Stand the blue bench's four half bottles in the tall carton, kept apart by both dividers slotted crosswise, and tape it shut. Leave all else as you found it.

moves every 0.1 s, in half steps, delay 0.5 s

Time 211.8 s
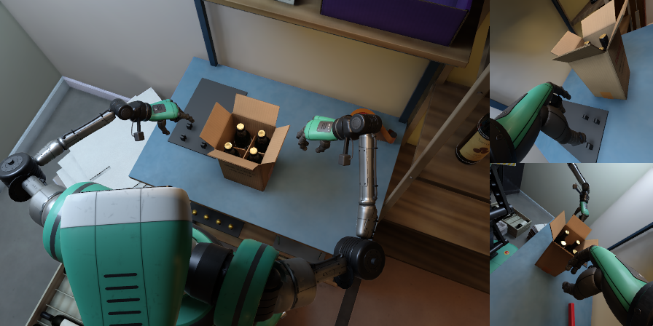C566 R527781381491600502408491537023t515528625i524565626m507566626r490540566l478539559e549761297 L420807417519598503407519467054t515500624i515405626m507456574r491460566l479461560e328750354

R464492515504500505500 L515490496498530494500
R462476516 L516488498498530494500
R462472516 L518488497500530493500
R460474517 L518488497500530493500
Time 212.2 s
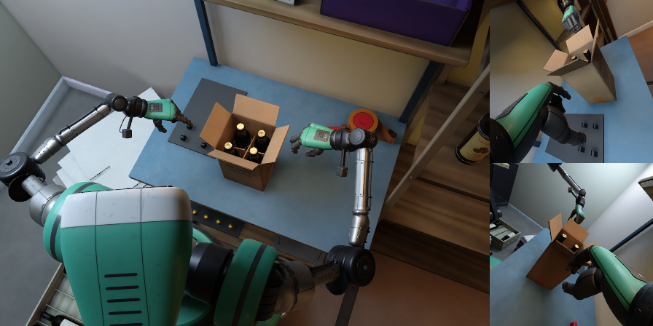C566 R521793383472596509412471536023t515528625i524565626m507566626r490540566l478539559e545769293 L420801414521598501403521491054t515500624i515405626m507456574r491460566l479461560e328750354

R459476515499500498500m499501500 L518490497501530494500
R459482515498500497500 L513490498499528496500
R462488516498500494500 L510492497499520496500
R471492511m500503501 L506496498499512498500
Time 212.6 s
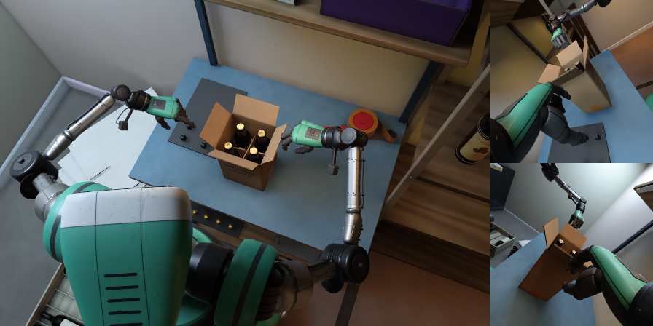C566 R513791386469594511413467536022t515528625i524565626m507565625r490540566l478539559e542772295 L424799413525597496404526513054t515500624i515405626m507456574r491460566l479461560e333755358

L503498500
L500498500500502500500
hold
hold
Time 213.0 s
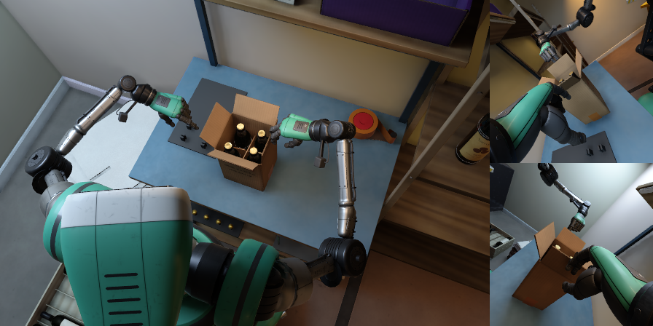C566 R505787390470595510412469536022t515528625i524565626m506564625r490540566l478539559e541772299 L427797413528596490410530532054t515500624i515405626m507456574r491460566l479461560e341759363

R491502504498500497500m501502500
R477504509496500491500
R464508515492500483500
R453510517492498479500
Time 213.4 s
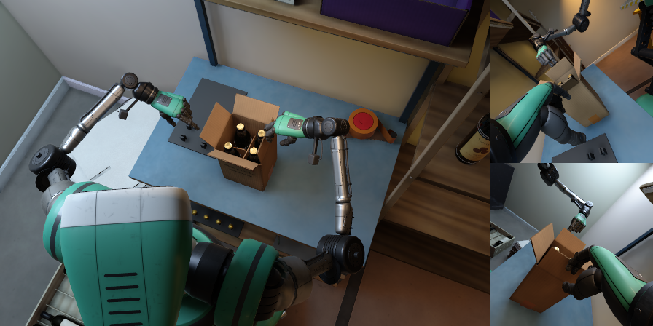C566 R503786391472595510412470536022t515528625i524565626m506565625r490540566l478539559e540772301 L428796412528595489412530536054t515500624i515405626m507456574r491460566l479461560e343760364

R455516516492498479500m500501500
R462520513491500482500
R473528510492500483500
R480534507494500485500
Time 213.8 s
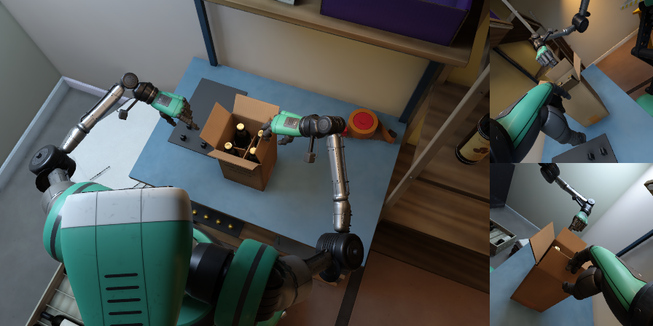C566 R500787392476597508411474537023t515528625i524565626m507566625r490540566l478539559e539771303 L428796412528595489411530535054t515500624i515405626m507456574r491460566l479461560e343760364

R485536506495500486500 L509494496e498494504
R486532505496500488500i500502500e496496511 L524486489
R492524503497500490500 L536478485
Rm500501501 L541472482500502503500
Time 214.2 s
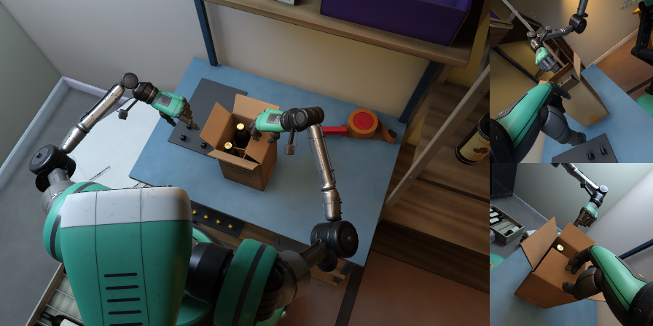C566 R492791395490599502408490537022t515528625i524565625m507565625r490540566l478539559e536770310 L428796412528595489411530535054t515500624i515405626m507456574r491460566l479461560e343760364

R504492502i501504500 L543474481
R511472504500504500500i501503500m499501501 L546476478500500503500
R520446507500506500500i501502501 L552480476502500503500
R526428511500508500500 L557484473505500504500i499499499
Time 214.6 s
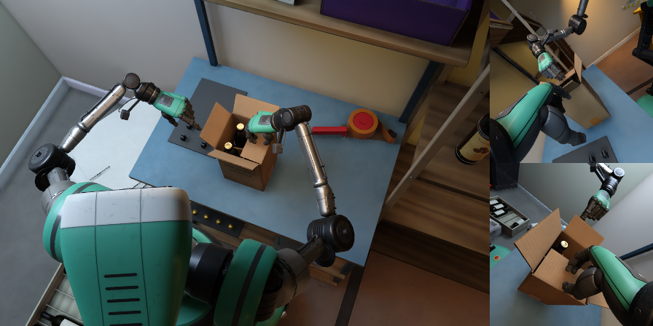C566 R489797396499600498407500537022t515528625i523563625m507566625r490540566l478539559e534769313 L431794411528595489411530535054t515500624i515405626m507456574r491460566l479461560e343759365

R529424523498514501500i500500501m500499500 L567484466508500501500
R530430537498520501500i499499500 L573484461510500497500i500496499
R527450560496526501500i499498500 L579484459512500493500i500494499
R524474579494532499500 L579488459514500492500i500493499
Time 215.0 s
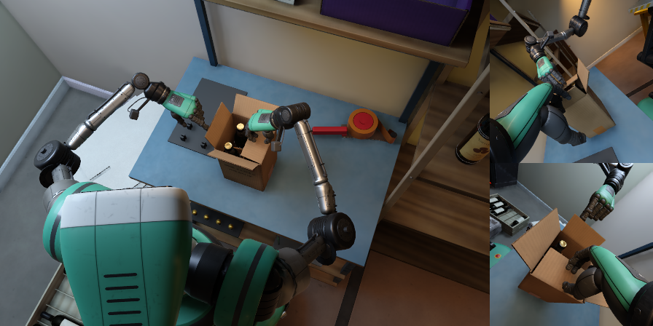C566 R490794396501600498408501539023t515528625i524566625m506566625r490540566l478539559e535768314 L440789407526596489411528536054t515500624i515407626m507456574r491460566l479461560e346759367

R522492591493536500500 L577492460515500494500i500497500e532508513
R520498594494536499500 L576498461516500495500i500501500
R516506592494536499500 L567500466518500497500
R515516591496534501500 L553498471513500498500
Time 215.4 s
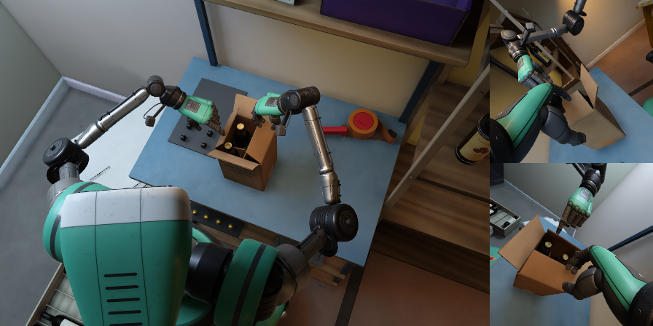C566 R496779403500600497413501549023t515528625i524567626m506566626r490540566l478539559e536761318 L454786400526597495411526538052t515500624i515410626m507456574r491460566l479461560e351761370

R508538571497528500500 L533504481510498500500t499494501
R499564543499518498500 L516514491509498506500t498492501
R494570519 L505524496509498508500t498492501
R493558508 L502530499508496511500t498493501
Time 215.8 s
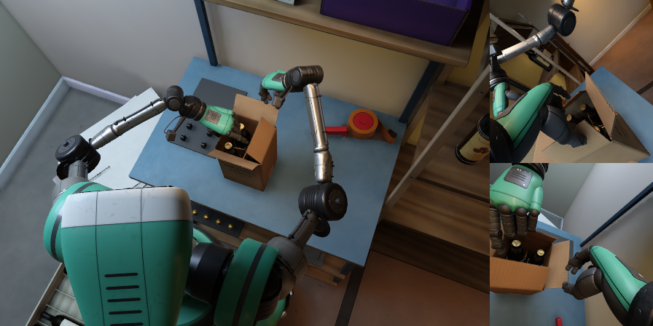C566 R501777421498600492428504569023t515528625i523565626m506566626r490540566l478539559e529753330 L470785392529596506412524541059t515505624i515405625m507456574r491460566l479461560e359763373

R497536502 L500534500508496511500t499494501
R498516501 L498536501507498512500
L498538501507498512500t501501500i500500501
L497538502507496512500t502505500
